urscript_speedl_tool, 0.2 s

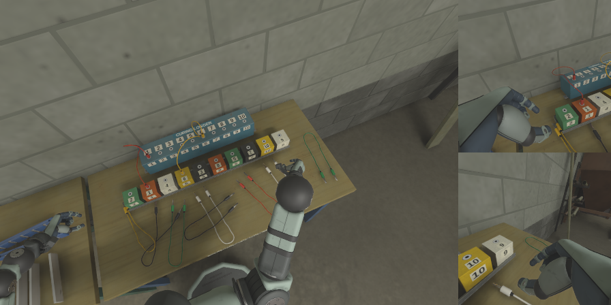R 199 981 448, -35 75 56, 85 1 53, 15, tips 13 20 104, 12 59 106, 5 36 62, -8 34 55. L -585 835 179, 50 82 29, 50 0 -87, 16, tips 13 -19 104, 12 -59 105, 5 -36 62, -8 -34 55. Base. Camera 1915, -6 89 46, 100 6 0

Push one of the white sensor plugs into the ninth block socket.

speedl(in_tool([-0.127, 0.002, 0.129, 0.00, 0.00, 0.00]), a=5) # right
rq_move(207) # right
set_thumb([0.000, 0.000, 0.000]) # right
set_index([0.000, 0.000, 0.000]) # right
set_middle([0.000, 0.000, 0.000]) # right
set_ring([0.000, 0.000, 0.000]) # right
speedl(in_tool([0.000, 0.000, 0.000, 0.00, 0.00, 0.00]), a=5) # left
rq_move(206) # left
set_thumb([0.000, 0.000, 0.000]) # left
set_index([0.000, 0.000, 0.000]) # left
set_middle([0.000, 0.000, 0.000]) # left
set_ring([0.000, 0.000, 0.000]) # left
set_base([0.000, 0.000, 0.00])
